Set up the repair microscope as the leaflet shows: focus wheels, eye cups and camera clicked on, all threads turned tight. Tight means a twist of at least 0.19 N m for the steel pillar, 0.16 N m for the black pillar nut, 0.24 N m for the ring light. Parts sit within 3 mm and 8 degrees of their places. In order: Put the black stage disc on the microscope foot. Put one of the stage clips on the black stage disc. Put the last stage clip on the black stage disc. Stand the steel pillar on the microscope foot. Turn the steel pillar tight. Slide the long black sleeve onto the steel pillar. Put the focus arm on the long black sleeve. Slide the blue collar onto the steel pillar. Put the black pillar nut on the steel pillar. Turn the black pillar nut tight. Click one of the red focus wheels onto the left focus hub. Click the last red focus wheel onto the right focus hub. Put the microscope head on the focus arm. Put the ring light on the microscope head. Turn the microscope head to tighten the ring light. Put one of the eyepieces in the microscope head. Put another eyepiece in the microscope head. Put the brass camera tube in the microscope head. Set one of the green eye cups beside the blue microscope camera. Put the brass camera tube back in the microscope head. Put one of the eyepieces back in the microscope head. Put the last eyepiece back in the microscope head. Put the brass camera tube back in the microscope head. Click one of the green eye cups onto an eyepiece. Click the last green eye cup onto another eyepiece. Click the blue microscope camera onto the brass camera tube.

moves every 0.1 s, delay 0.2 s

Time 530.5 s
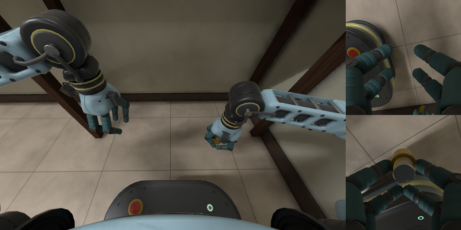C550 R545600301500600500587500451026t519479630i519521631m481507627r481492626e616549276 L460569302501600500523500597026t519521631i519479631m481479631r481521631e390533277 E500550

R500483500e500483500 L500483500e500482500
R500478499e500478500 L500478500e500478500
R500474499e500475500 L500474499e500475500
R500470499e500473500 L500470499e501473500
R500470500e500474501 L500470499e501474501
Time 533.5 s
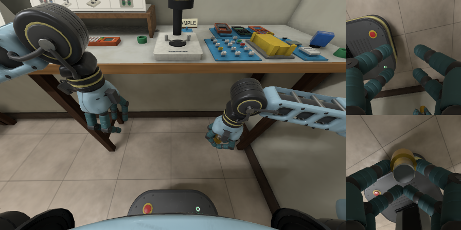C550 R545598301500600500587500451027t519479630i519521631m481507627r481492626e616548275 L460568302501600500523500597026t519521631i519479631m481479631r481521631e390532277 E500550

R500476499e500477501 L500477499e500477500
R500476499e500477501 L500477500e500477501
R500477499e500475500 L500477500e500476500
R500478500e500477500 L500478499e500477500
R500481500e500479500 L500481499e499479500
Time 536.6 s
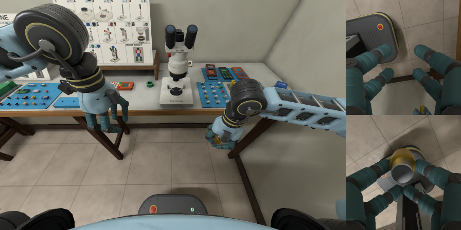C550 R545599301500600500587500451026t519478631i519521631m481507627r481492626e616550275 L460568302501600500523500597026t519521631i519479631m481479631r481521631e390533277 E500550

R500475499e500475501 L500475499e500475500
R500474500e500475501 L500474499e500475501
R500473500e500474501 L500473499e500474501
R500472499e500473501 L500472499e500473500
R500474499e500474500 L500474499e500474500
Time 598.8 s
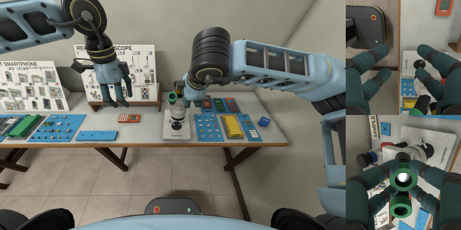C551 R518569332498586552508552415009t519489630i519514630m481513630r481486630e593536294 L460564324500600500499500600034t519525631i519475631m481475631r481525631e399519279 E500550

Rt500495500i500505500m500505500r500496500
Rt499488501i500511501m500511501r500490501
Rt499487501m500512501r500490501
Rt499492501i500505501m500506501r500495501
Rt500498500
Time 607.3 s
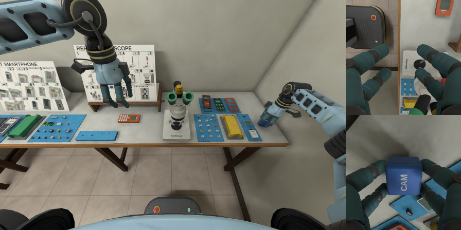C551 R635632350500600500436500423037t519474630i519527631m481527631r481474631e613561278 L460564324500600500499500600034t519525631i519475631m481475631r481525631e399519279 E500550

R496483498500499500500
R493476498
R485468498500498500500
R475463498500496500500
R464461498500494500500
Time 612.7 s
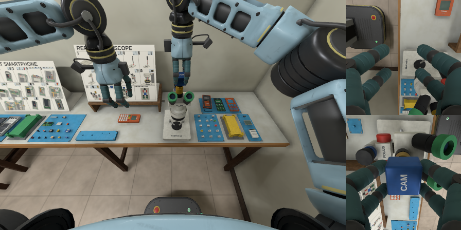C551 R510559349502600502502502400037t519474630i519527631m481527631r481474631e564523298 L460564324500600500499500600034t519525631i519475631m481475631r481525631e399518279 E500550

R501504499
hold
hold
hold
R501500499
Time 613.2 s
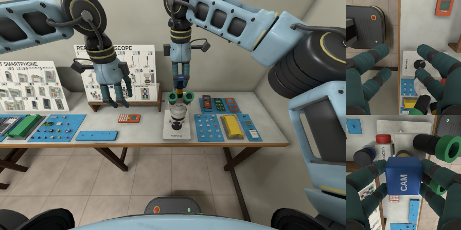C551 R509562349503600501503501400037t519474630i519527631m481527631r481474631e564524299 L460564324500600500499500600034t519525631i519475631m481475631r481525631e399518279 E500550

R501501499
R501503499
R501505498
R501507498
R501509499
R501510500
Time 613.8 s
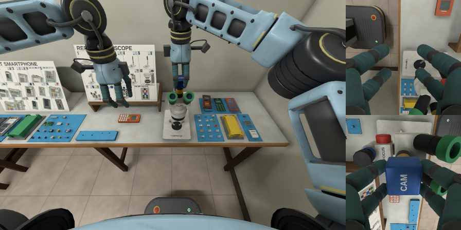C550 R509563349502600502503502400037t519474630i519527631m481527631r481473631e564525299 L460564324500600500499500600034t519525631i519475631m481475631r481525631e399519279 E500550

R501512500
R501512500t500526490i500462482m500463482r500539481
R501513500
hold
hold
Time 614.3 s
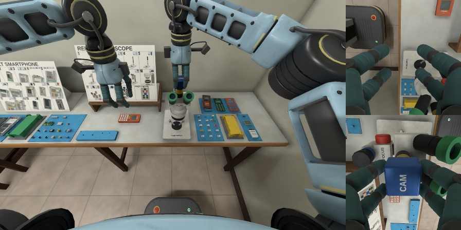C550 R509564350502600502502502400037t519473630i519526631m481526630r481473631e565525300 L460564325500600500499500600034t519525631i519475631m481475631r481525631e399519280 E500550

R501511500
R501509500
R501504500
R501500500
R501495500
R501491499
R501490498
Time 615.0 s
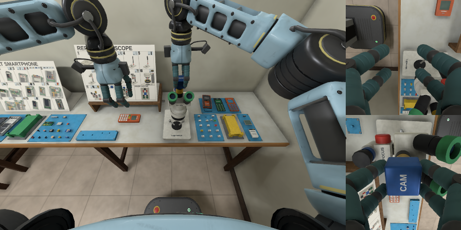C550 R510563350502600501503501400037t519473630i519527631m481526630r481473631e564525299 L460564325500600500499500600034t519525631i519475631m481475631r481525631e399519280 E500550

R502490497
R502494498
hold
R501499499
hold
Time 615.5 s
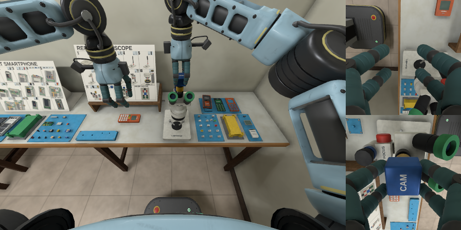C551 R510560349502600501503501400037t519473630i519527631m481526630r481473631e564524298 L460564324500600500499500600034t519525631i519475631m481475631r481525631e399518279 E500550

hold
R501500499
R501502499
R502505499
R502507499
R502506499
R502504499
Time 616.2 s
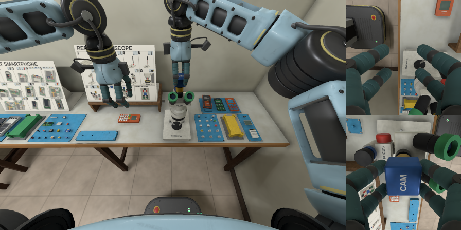C551 R509561349502600501503501400037t519473630i519527631m481526630r481473631e564524299 L460564324500600500499500600034t519525631i519475631m481475631r481525631e399519279 E500550

hold
R501501499
hold
hold
hold
hold
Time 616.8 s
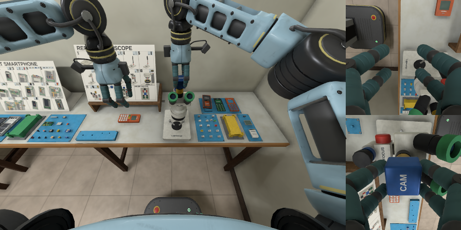C551 R509563349502600501503501400037t519473630i519527631m481526630r481473631e564525299 L460564324500600500499500600034t519525631i519475631m481475631r481525631e399519279 E500550

R500499498500501500500
R499499498500502500500
R498499499
R498499499501502500500
R498499499501503500500
R498499499
R498499499
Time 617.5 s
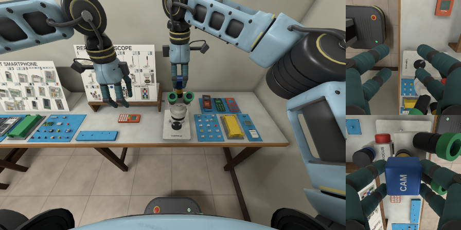C551 R509563349503600501500501400037t519473630i519527631m481526630r481473631e563525299 L460564324500600500499500600034t519525631i519475631m481475631r481525631e399519279 E500550

hold
hold
hold
R499499499
R498499499
R497499499
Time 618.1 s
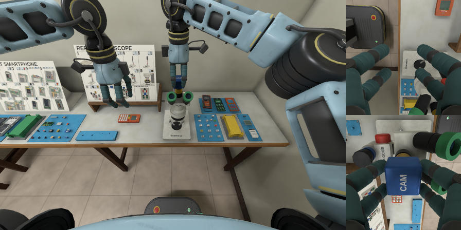C551 R508563349503600501498501400037t519473630i519527631m481526630r481473631e562525299 L460564324500600500499500600034t519525631i519475631m481475631r481525631e399519279 E500550

R497500499500501500500
R497500499
hold
R498499499
hold
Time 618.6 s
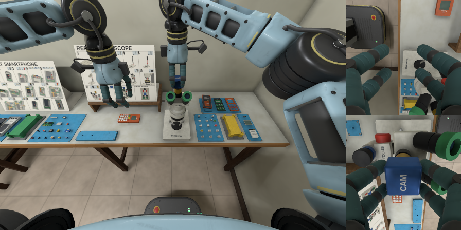C551 R507563350504600501497501400037t519474630i519527631m481526630r481473631e561525299 L460564324500600500499500600034t519525631i519475631m481475631r481525631e399519279 E500550

hold
hold
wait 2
R500500499
R501500499
R502499499
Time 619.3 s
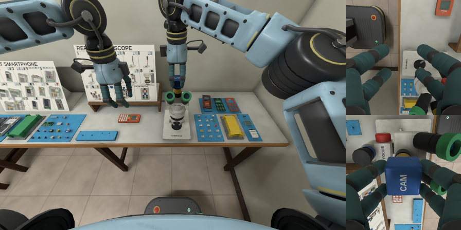C551 R507563350504600501497501400037t519474630i519527631m481526630r481473631e561525299 L460564324500600500499500600034t519525631i519475631m481475631r481525631e399519279 E500550

R503499499
hold
hold
hold
R502499498
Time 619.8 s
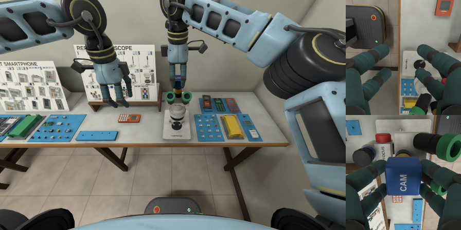C551 R508563350503600501497501400037t519473630i519527631m481526630r481473631e562525299 L460564324500600500499500600034t519525631i519475631m481475631r481525631e399519279 E500550

hold
R502499498
R502499498
hold
hold
hold
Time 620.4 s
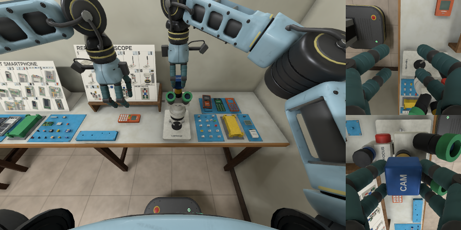C551 R508563349503600501497501400037t519473630i519527631m481526630r481473631e562525299 L460564324500600500499500600034t519525631i519475631m481475631r481525631e399518279 E500550

Rt500513496i500479493m500479493r500521493
Rt500499500i500500501m500499500r500500499
Rt500498500i500502500m500502500r500498500
R501500499t500496500i500504500m500504500r500496500
R501500499t500494500i500506499m500506500r500494500
Rt500494500i500506499m500506500
Rt500497501i500504500
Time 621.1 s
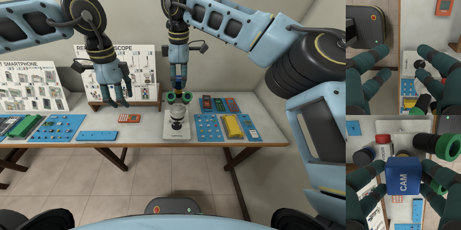C551 R508563349503600501497501400043t519470630i519530631m481529631r481470631e562525299 L460564324500600500499500600034t519525631i519475631m481475631r481525631e399519279 E500550

hold
hold
hold
R501496499
R501493499
R501486498
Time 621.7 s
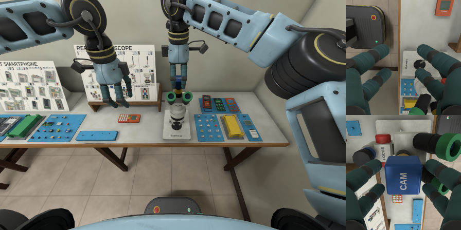C551 R508563349503600501497501400054t519465631i519535631m481535631r481465630e562525299 L460564324500600500499500600034t519525631i519475631m481475631r481525631e399519279 E500550

R501481498
R501478498
R501478498
R501482498
R501487499
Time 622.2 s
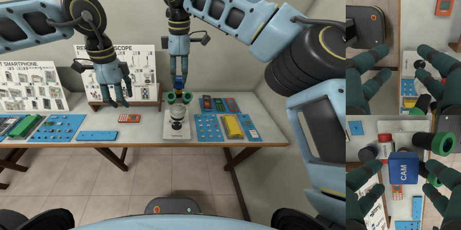C551 R508556349503600501497501400054t519465631i519535631m481535631r481465630e560522298 L460564324500600500499500600034t519525631i519475631m481475631r481525631e399519279 E500550

R501493499
hold
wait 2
R502497498
R504494498
R509492496
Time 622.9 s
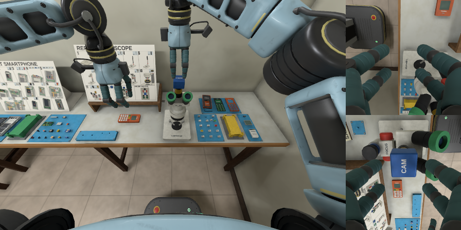C551 R508552349503600501497501400054t519465631i519535631m481535631r481465630e558520297 L460564324500600500499500600034t519525631i519475631m481475631r481525631e399519279 E500550

R516492494
R526493491e528493495
R535494487e538490492
R541498481500500501500e548492489
R543502475
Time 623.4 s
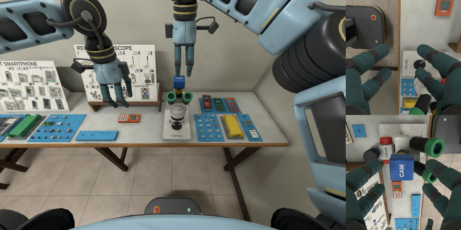C551 R513549348503600502497502400054t519465631i519535631m481535631r481465630e563519296 L460564324500600500499500600034t519525631i519475631m481475631r481525631e399519279 E500550

R543507468
R541510462
R538512457
R536513454498500501500
R535514452
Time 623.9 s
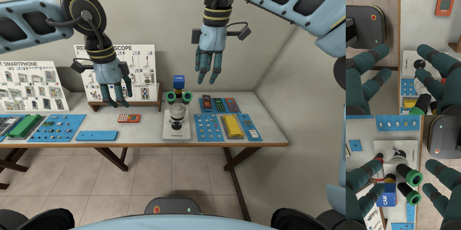C551 R530550337502600502497502400054t519465631i519535631m481535631r481465630e587517289 L460564324500600500499500600034t519525631i519475631m481475631r481525631e399519279 E500550

R535514452
R535514453
R534514454
R530513458498500500500
R526511464
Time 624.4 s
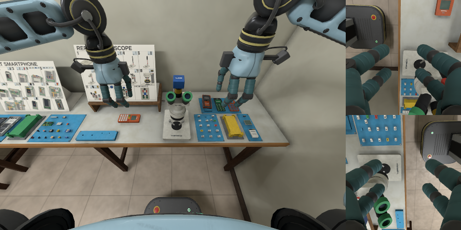C550 R546557317501600502497502400054t519465631i519535631m481535631r481465630e608523277 L460564325500600500499500600034t519525631i519475631m481475631r481525631e399519279 E500550

R519508473e519509476
R513505481499500500500e512506483
R506502489
hold
R500500498
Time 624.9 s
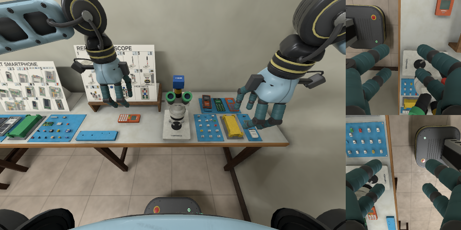C550 R556562302500600501497501400054t519465631i519535631m481535631r481465630e619529265 L460564325500600500499500600034t519525631i519475631m481475631r481525631e399519279 E500550

hold
hold
hold
hold
R499499499
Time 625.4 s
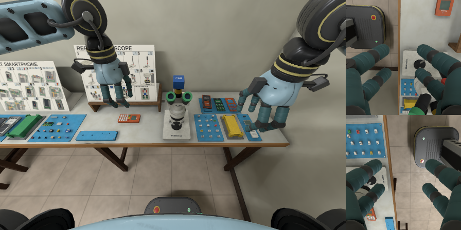C550 R557562301500600500497500400054t519465631i519535631m481535631r481465630e619530264 L460565325500600500499500600034t519525631i519475631m481475631r481525631e399519279 E500550

hold
hold
hold
hold
hold
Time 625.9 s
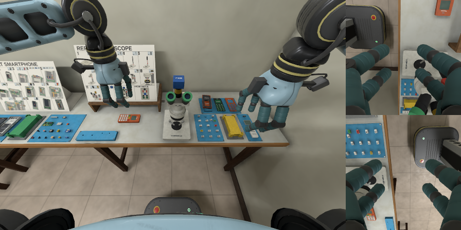C550 R557562301500600500497500400054t519465631i519535631m481535631r481465630e619530264 L460564325500600500499500600034t519525631i519475631m481475631r481525631e399519279 E500550

done
